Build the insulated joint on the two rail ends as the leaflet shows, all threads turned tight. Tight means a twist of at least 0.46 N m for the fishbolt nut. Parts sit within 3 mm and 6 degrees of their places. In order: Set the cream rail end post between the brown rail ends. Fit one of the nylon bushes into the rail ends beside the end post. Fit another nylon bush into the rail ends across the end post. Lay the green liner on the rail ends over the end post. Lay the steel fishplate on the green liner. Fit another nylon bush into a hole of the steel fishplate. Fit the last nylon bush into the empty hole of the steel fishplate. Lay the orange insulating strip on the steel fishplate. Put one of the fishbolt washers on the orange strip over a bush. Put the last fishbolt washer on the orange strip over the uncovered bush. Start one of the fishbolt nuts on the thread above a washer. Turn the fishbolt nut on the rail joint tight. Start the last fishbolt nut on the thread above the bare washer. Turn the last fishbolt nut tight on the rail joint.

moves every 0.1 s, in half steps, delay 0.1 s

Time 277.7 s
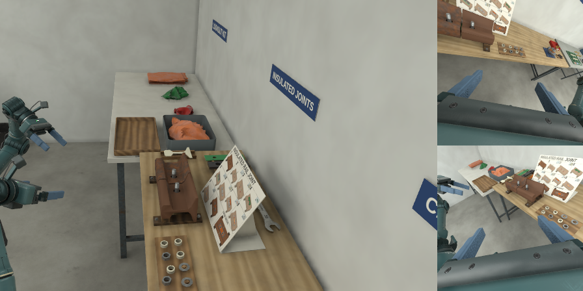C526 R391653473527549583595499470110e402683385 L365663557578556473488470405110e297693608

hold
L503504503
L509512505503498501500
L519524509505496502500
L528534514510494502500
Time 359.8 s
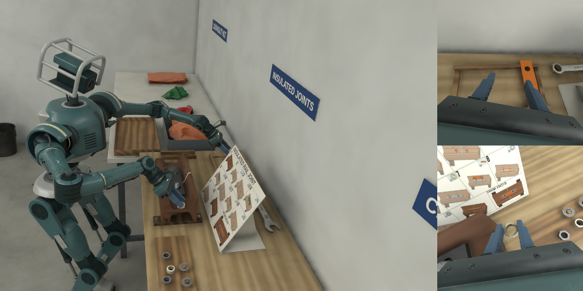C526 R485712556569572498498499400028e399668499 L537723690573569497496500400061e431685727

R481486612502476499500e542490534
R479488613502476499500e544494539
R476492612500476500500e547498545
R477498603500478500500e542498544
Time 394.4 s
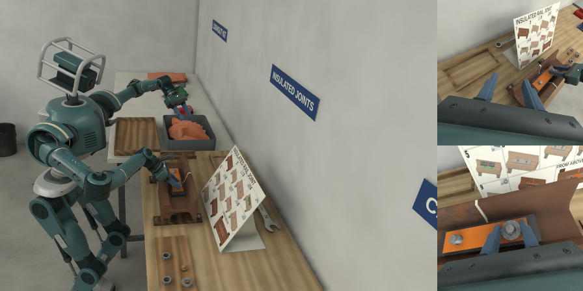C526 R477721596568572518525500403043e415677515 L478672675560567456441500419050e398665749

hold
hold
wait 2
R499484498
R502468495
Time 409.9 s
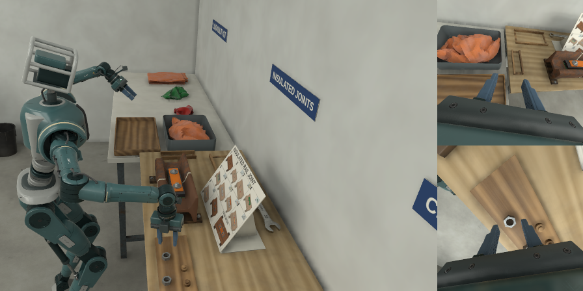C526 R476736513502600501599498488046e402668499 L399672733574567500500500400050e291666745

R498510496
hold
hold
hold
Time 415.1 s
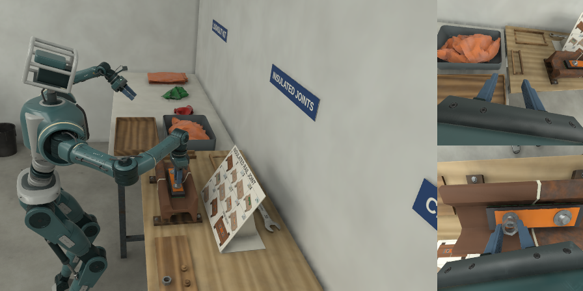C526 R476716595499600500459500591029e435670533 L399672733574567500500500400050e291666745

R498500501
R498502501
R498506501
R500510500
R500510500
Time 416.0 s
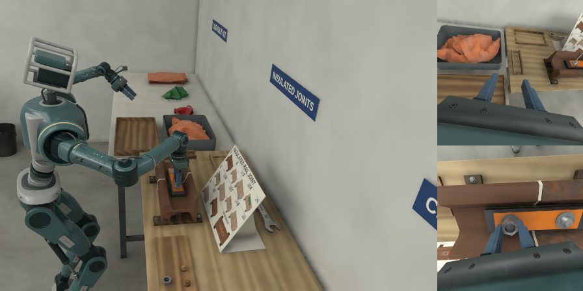C526 R475718595499600500460500592029e435671532 L399672733575567500500500400050e291666745

R500504500500586500500
R500504500500606500500
R500504500500610500500
R500504500500612500500e499498498
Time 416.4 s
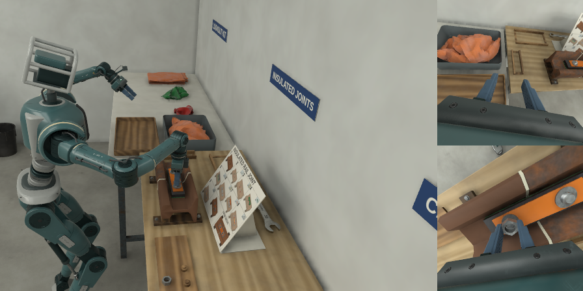C526 R475718595499600500520500598029e435671532 L399672733575567500500500400050e291666745

R500504500501612502500
R500504500501610502500
R500504500500610500500
R500504500501610502500
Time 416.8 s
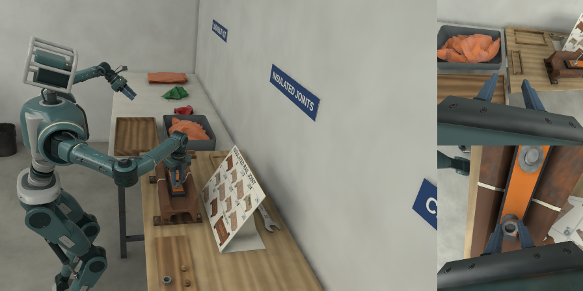C526 R476718595499600500586500552029e435671532 L399672733575567500500500400050e291666745

R500504500501610502500
R500504500500610500500
R500504500501612502500e499498498
R500504500501612502500
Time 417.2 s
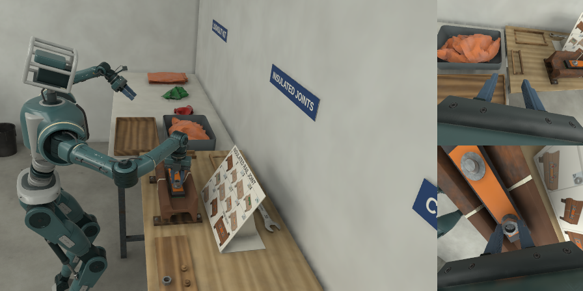C526 R476719595500600500596500473029e435672532 L399672733574567500500500400050e291666745

R500504500500610500500
R500504500501610502500
R500504500501610502500
R500504500500610500500
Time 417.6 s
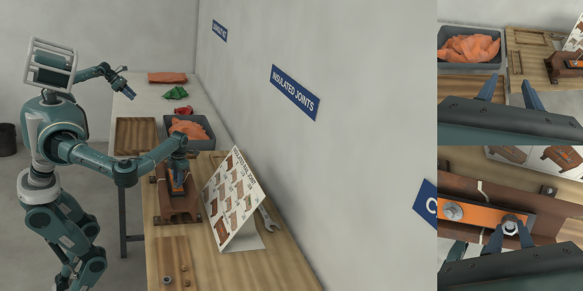C526 R476719595500600500546500411029e435672532 L399672733575567500500500400050e291666745

R500504500500612500500e499498498
R500502500501610502500
R500502500500610500500
R500502500502610499500
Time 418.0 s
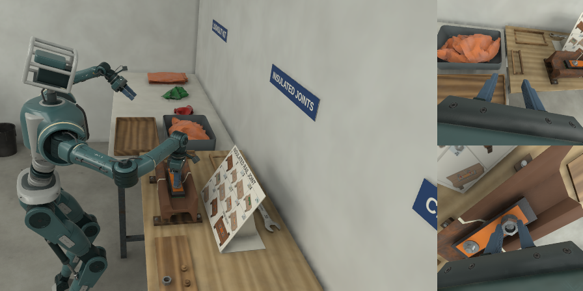C526 R476719595500600499467499406029e435672533 L399672733574567500500500400050e291666745

R500502500502610499500
R500502500500612500500
R500502500500608500500
R500502500500592500500e499496498
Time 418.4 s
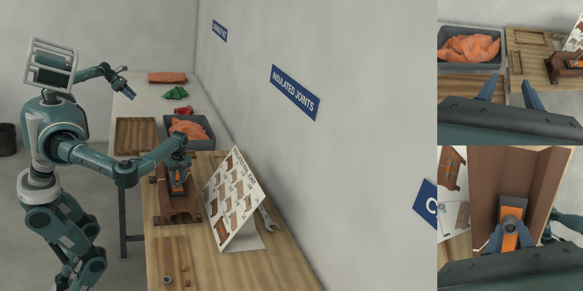C526 R476719595499600499408499461029e435673533 L399672733575567500500500400050e291666745

R500502500500570500500
R500502500500540500500
hold
hold
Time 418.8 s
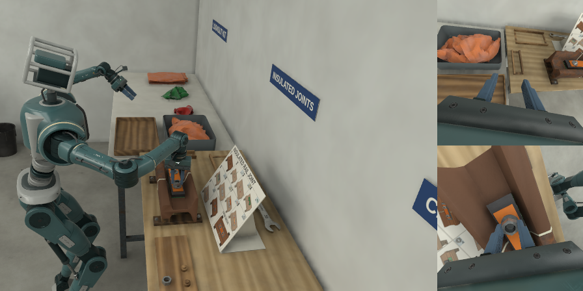C526 R476719595499600499400499503029e435672533 L399672733575567500500500400050e291666745

hold
R500502500500500500512
hold
hold
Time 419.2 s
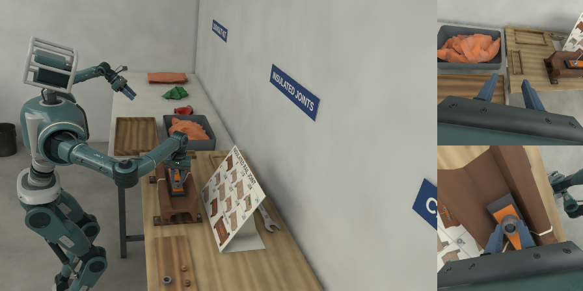C526 R475719595499600499400499503038e435672533 L399672733574567500500500400050e291666745

hold
R500500500502474499500
R500500500502430499500
R500500500500400500500
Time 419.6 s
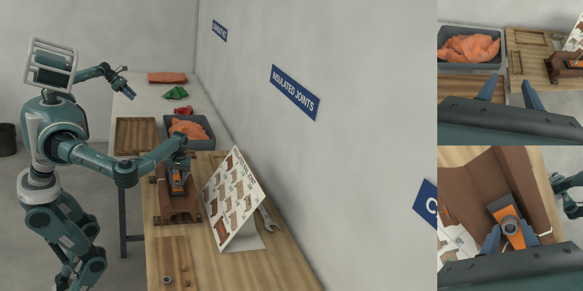C526 R476719595500600500401499488041e435672532 L399672733574567500500500400050e291666745

R500498500500392500500
R501500502500390500500
R500500500499390498500
R500500500499390498500
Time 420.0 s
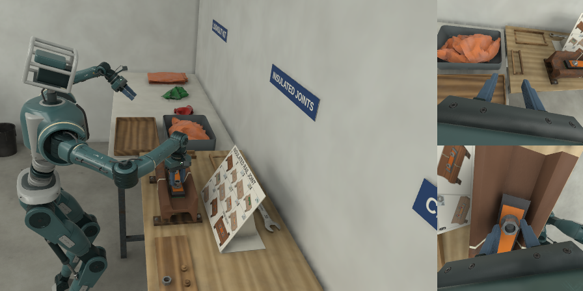C526 R476719595499600500440499420041e435673532 L399672733574567500500500400050e291666745

R500498500500388500500
R500500500500388500500e499494498
R500500500500390500500
R500500500500390500500
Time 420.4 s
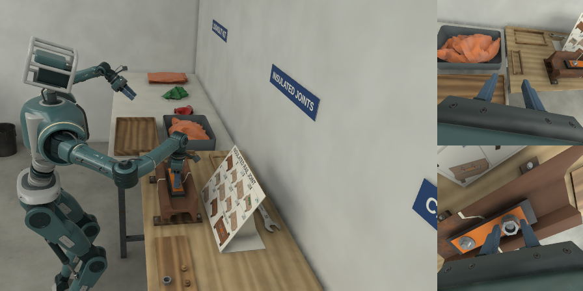C526 R475719595500600500519500402041e435672532 L399672733574567500500500400050e291665745

R500500500500388500500
R500500500500388500500
R500500500500390500500
R500500500500390500500
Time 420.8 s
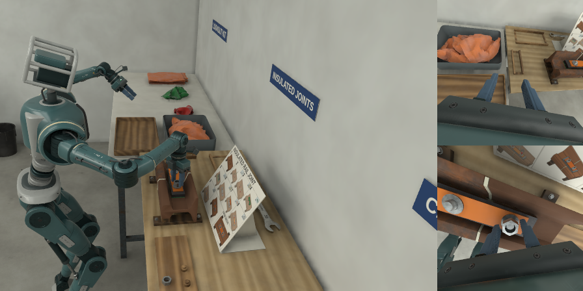C526 R475719595499600500585501448041e435672532 L399672733574567500500500400050e291666745

R500500500500388500500
R500500500500388500500
R500500500500388500500e499494498
R500500500500390500500 Le503506501
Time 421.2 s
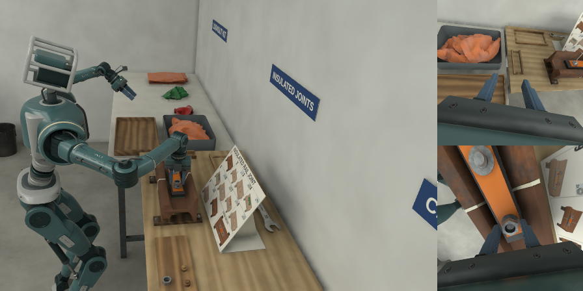C526 R475719595499600500596501528041e435672532 L399672733574567500500500400050e291665745

R500500500500390500500
R500500500500388500500e499496498
R500498500500390500500
R500498500500390500500
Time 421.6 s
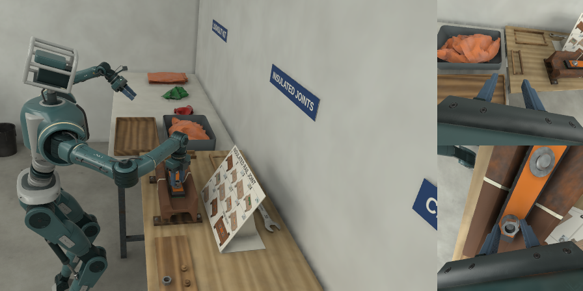C526 R475719595499600500544501590041e435671532 L399672733575567500500500400050e291666745

R500500500500388500500
R500500500500398500500
R500500500500416500500
R500500500500444500500
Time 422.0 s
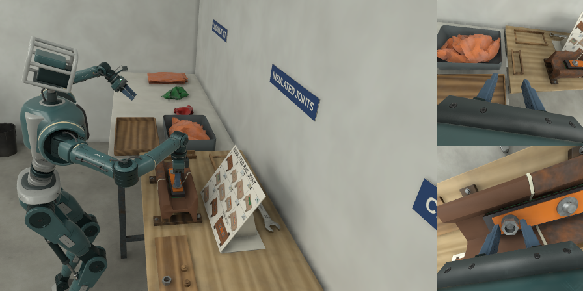C526 R475719595499600500469500595041e435671533 L399672733574567500500500400050e291666745

R500500500500474500500
hold
hold
R500500500500502500476
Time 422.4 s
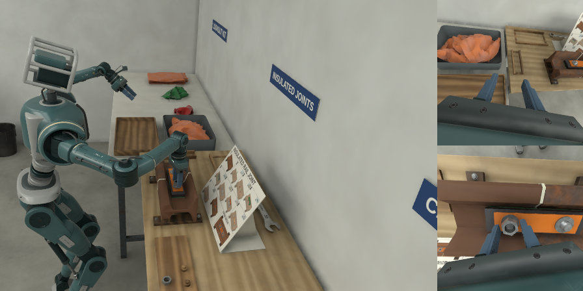C526 R475719595499600500452500588041e435671533 L399672733574567500500500400050e291666745

hold
hold
hold
R500500500500508500490
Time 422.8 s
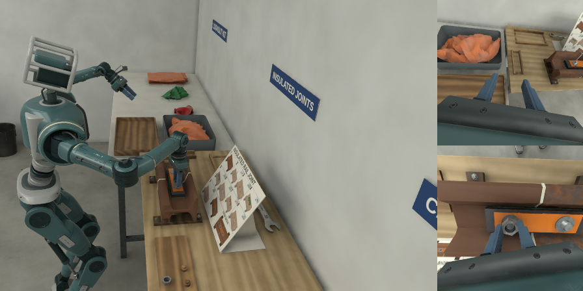C526 R475719595499600500453500588029e435671533 L399672733574567500500500400050e291666745

R500500500500546500490
R500500500500586500500
R500500500500606500500e499498498
R500500500500610500500
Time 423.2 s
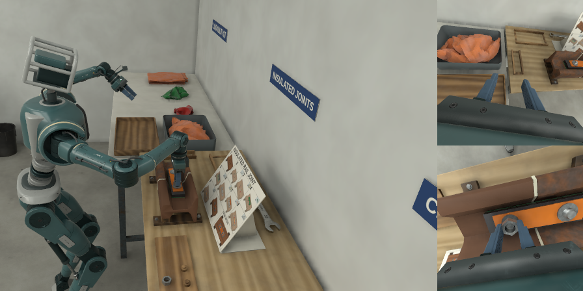C526 R475719595499600500494500600029e435671532 L399672733574567500500500400050e291666745

R500500500500612500500
R500500500500612500500
R500500500500612500500
R500500500500612500500e499498498
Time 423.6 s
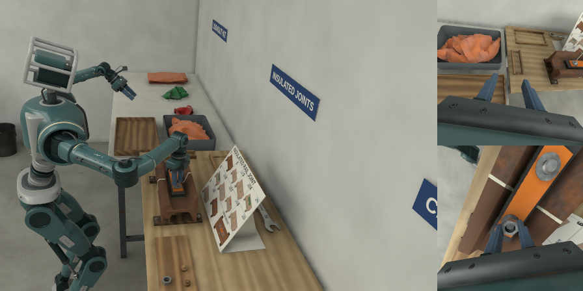C526 R475719595499600500570501572029e435672532 L399672733574567500500500400050e291666745

R500500500500610500500
R500500500500612500500
R500500500500612500500
R500502500500610500500
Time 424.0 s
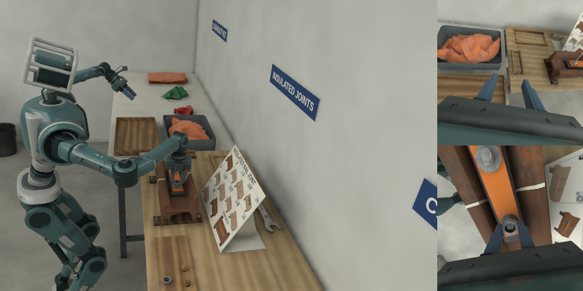C526 R476719595499600500600501496029e435672532 L399672733574567500500500400050e291666745

R500502500500610500500e498496496
R500502500500612500500
R500502500500612500500
R500502500500612500500
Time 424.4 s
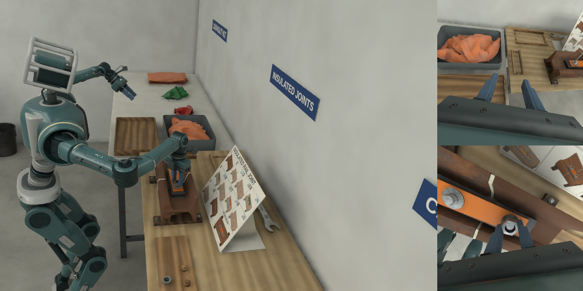C526 R476719595500600500565500424029e435672532 L399672733575567500500500400050e291666745

R500502500500610500500
R500502500500610500500
R500502500500612500500
R498502501500612500500
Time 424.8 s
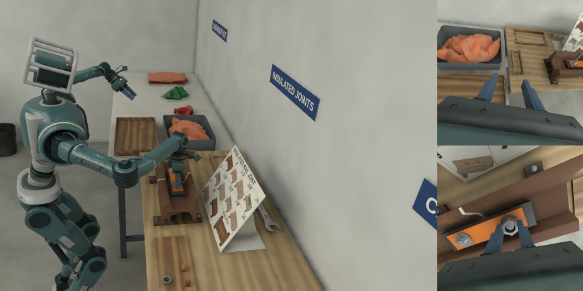C526 R476719595500600500488500401029e435672533 L399672733575567500500500400050e291666745

R498502501500612500500e499496498
R498502501500612500500
R500502500500610500500
R500502500500608500500
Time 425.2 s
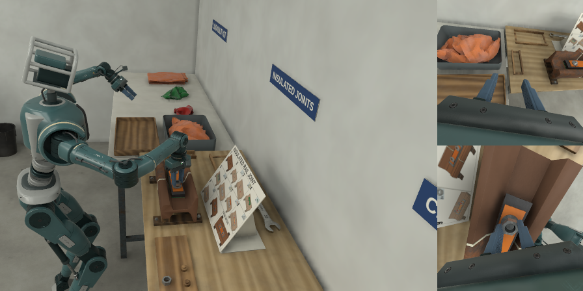C526 R476719595500600499418499443029e435672533 L399672733574567500500500400050e291666745

R500502500500592500500
R500502500500572500500
R500502500500542500500
hold
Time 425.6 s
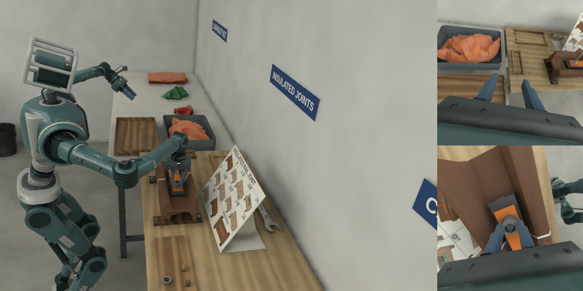C526 R476719595499600499400499501029e435673533 L399672733574567500500500400050e291666745

hold
R501502502500500500512
hold
R500500500
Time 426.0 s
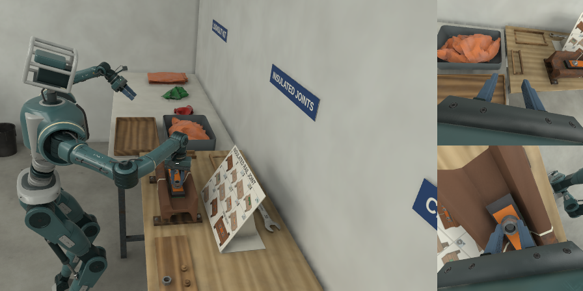C526 R475720595499600499400499504037e435673533 L399672733574567500500500400050e291666745

hold
R500498500500492500500
R500500500500452500500
R500500500502412499500
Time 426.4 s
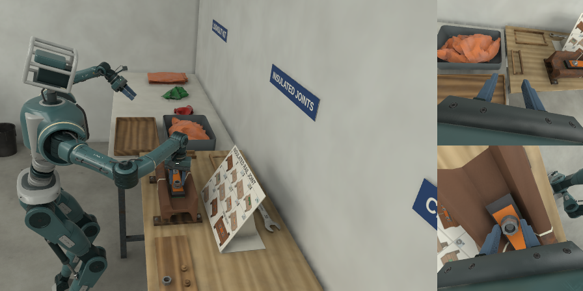C526 R475719595499600499400499497041e435673533 L399672733574567500500500400050e291666745

R500500500502394499500
R500500500500390500500e499494498
R500500500499388498500
R500500500499388498500
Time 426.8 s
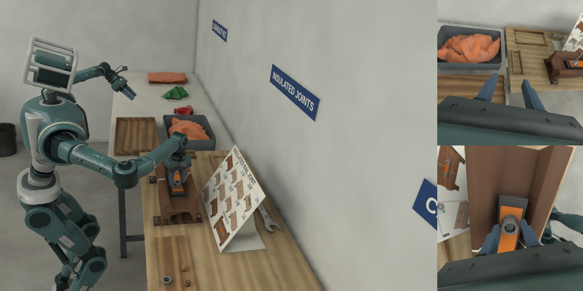C526 R475719595499600500432499427041e435672532 L399672733574567500500500400050e291666745

R500500500500388500500
R500500500500388500500
R500500500500390500500
R500500500500390500500
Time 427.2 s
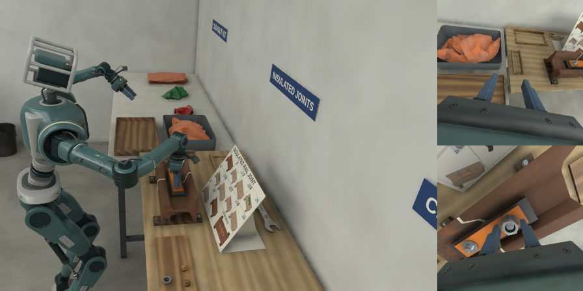C526 R475719595500600500509500400041e435672532 L399672733574567500500500400050e291666745

R500500500500388500500
R500500500500390500500e499494498
R500500500500390500500 Le503504501
R500500500500388500500
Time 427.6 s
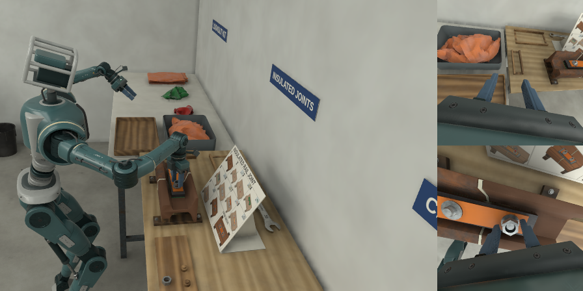C526 R475719595499600500579501439041e435672532 L399672733574567500500500400050e291666745

R500500500500388500500
R501498502500390500500e499494498
R500500500500390500500
R500500500500388500500
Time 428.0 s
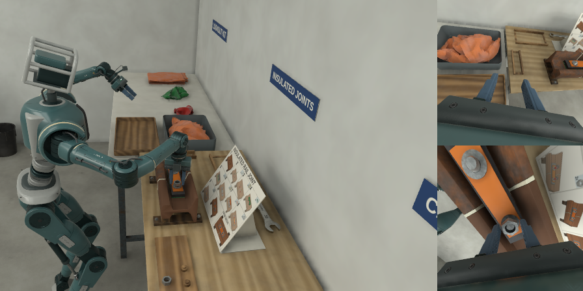C526 R475719595499600500599501517041e435671532 L399672733575567500500500400050e291666745

R500500500500388500500
R500500500500388500500
R500500500500390500500
R500500500500390500500
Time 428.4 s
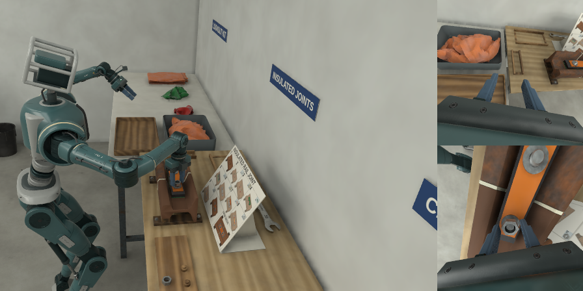C526 R475719595499600500553501585041e435672533 L399672733575567500500500400050e291666745

R500500500500388500500e499494498
R500500500500390500500
R500500500500408500500
R500502500500430500500
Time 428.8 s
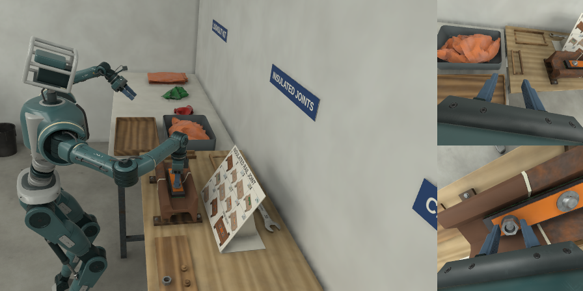C526 R475719595499600500476500597041e435671532 L399672733574567500500500400050e291666745

R500500500500460500500
R500500500500486500500
hold
hold
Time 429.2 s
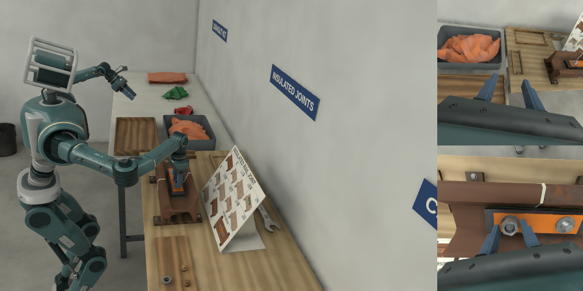C526 R475719595499600500452500588041e435671532 L399672733574567500500500400050e291666745

R500500500500500500476
hold
hold
hold
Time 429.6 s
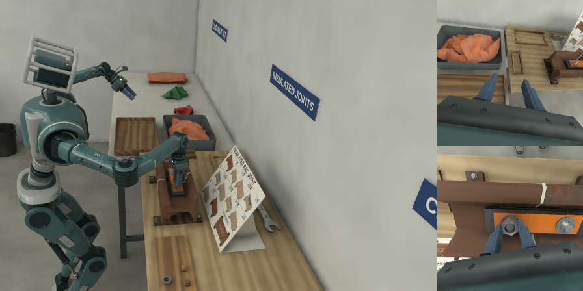C526 R476719595499600500452500588030e435671532 L399672733574567500500500400050e291666745

hold
hold
R500500500500526500500
R500500500500570500500
R500500500500600500500
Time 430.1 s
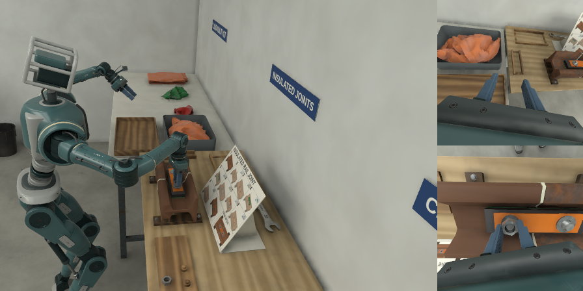C526 R475719595499600499466500594029e435671533 L399672733574567500500500400050e291666745

R500500500500610500500
R500500500500612500500e498496496
R500500500500610500500
R500500500500612500500
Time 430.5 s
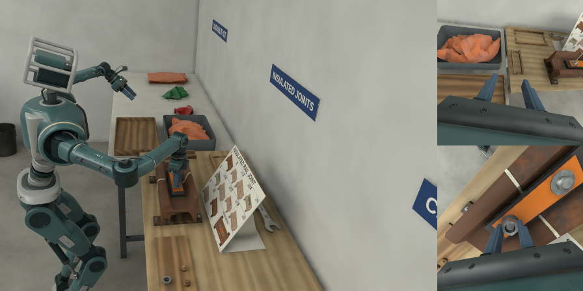C526 R476719595499600500545501589029e435671532 L399672733574567500500500400050e291666745

R500500500500610500500
R500500500500610500500
R500500500500612500500
R500500500500612500500
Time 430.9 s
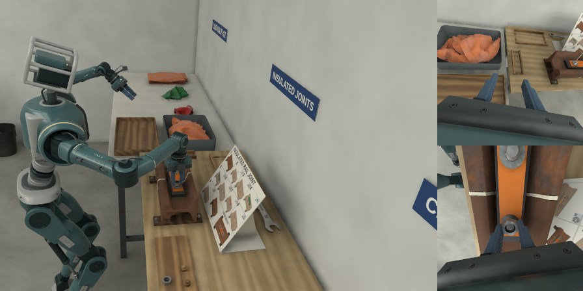C526 R476720595499600500596501528029e435672532 L399672733575567500500500400050e291666745

R500500500500612500500e499496498
R500500500500612500500
R500500500500610500500
R500500500500610500500
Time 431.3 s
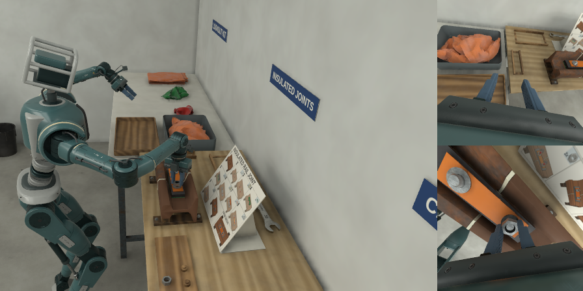C526 R476720595499600500585501447029e435672532 L399672733574567500500500400050e291666745

R500500500500612500500
R500500500500612500500
R500500500500610500500
R500500500500610500500e499498498
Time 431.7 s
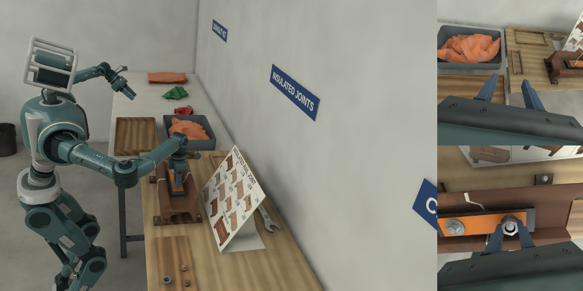C526 R476720595500600500519500402029e435673532 L399672733574567500500500400050e291666745

R500500500500612500500
R500500500500612500500
R500500500500612500500
R500500500500610500500
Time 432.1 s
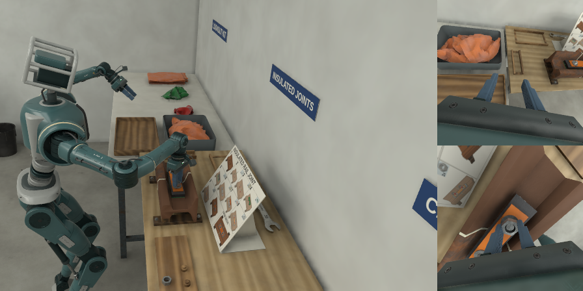C526 R476720595500600500440499420029e435673532 L399672733574567500500500400050e291666745

R500502500500610500500
R500502500500602500500e499498498
R500500500500584500500
R500500500500556500500
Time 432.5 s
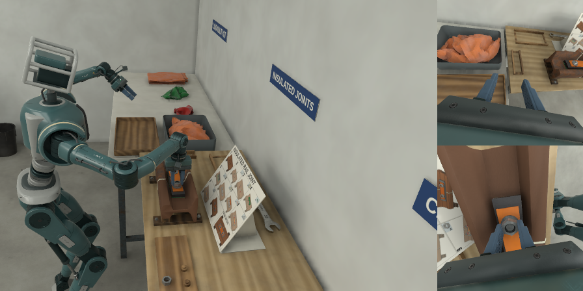C526 R476720595499600499401499485029e435673533 L399672733574567500500500400050e291666745

R500500500500526500500
hold
hold
R500500500500500500512
